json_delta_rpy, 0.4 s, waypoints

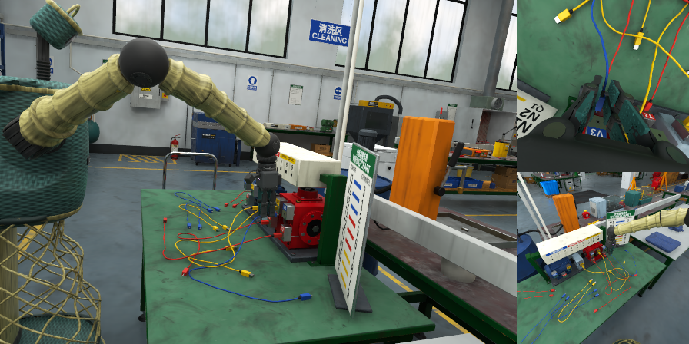R 812 -376 169, 10 0 -99, -1 100 0, 13. Base. Camera 390 -1522 533, 31 93 -18, 95 -29 10

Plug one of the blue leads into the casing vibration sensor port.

{"arm": {"position": {"x": 6.7, "y": 3.1, "z": 0.5}, "rotation": {"roll": 0.1, "pitch": 0.0, "yaw": 0.5}, "grip": 0.00}}
